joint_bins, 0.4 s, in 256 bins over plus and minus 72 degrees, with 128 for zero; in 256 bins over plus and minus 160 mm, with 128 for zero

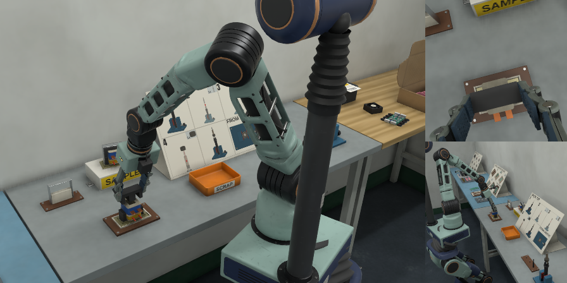R joints -78 26 -68 130 30 25 9, 456 85 909, 33 -11 -94, -32 -95 0, 64. Torso joints 303. Camera -348 885 1675, 49 -73 -48, -82 -57 3

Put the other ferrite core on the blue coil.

130 129 130 128 129 127 128 97 128
